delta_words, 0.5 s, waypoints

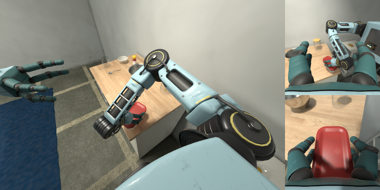R -45 487 299, 43 60 67, 81 7 -58, 86, tips 19 -51 131, 19 51 131, -19 54 131, -19 -54 131. L -261 182 224, 97 10 24, 24 -2 -97, 112, tips 19 66 131, 19 -66 131, -19 -66 131, -19 66 131. Camera 585, 0 75 66, 100 0 0

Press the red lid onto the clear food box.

R left 3 down 13 away 2 tipaway 0 open 1i500500500m500465499r500535499 L right 0
